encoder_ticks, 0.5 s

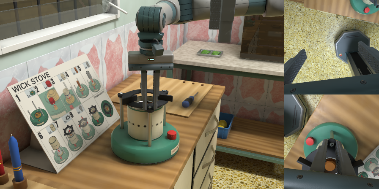R joints 84 4 -86 84 83 -93 -17, 592 93 1051, 0 0 -100, 99 12 0, 20. L joints 122 55 -88 122 -59 103 -108, 435 274 1318, 0 0 -100, 0 -100 0, 128. Torso joints 826. Base. Camera 563 993 1455, 6 -92 -38, -100 -6 0
3001,2089,1073,3004,2995,987,1855,20,3438,2672,1043,3441,1378,3220,814,128,826,0,0,2048

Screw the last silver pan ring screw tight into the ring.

3016,2090,1046,3006,3011,1012,986,20,3437,2673,1043,3443,1377,3218,814,128,827,0,0,2048
